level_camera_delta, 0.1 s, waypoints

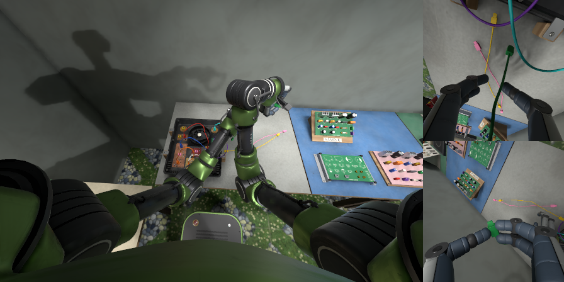R 254 414 412, 53 80 28, -66 59 -46, 6, tips 0 -12 128, 12 11 130, -12 11 130. L 173 682 455, 34 94 -8, -16 14 98, 28, tips 0 21 145, 12 -17 147, -12 -31 146. Base. Camera 802, 0 85 52, 100 0 0

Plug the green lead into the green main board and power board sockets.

R503501500500500501494t500506497i500496498m500495497 L502501500500500501499t500501500i500501499m500500500 B500504500
